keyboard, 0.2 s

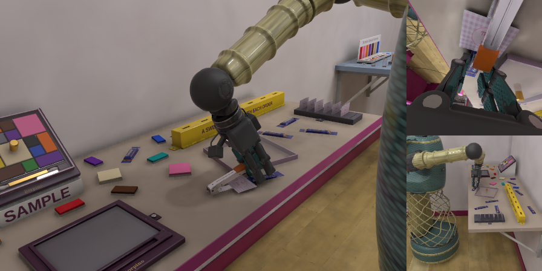R 109 359 721, 44 87 21, -42 0 91, 26. Base. Camera 388, -2 35 94, 100 5 0

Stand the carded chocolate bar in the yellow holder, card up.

> d12 r7 w5 x2
